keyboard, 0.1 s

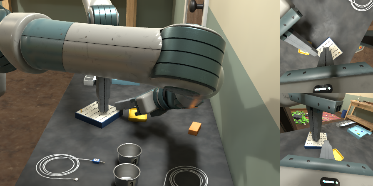R -38 507 962, -67 47 58, 65 0 76, 0. L -86 501 940, 0 100 0, -92 0 -38, 1. Camera 1343, 2 43 90, 100 -4 0

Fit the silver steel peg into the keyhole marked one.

L> r3 x1
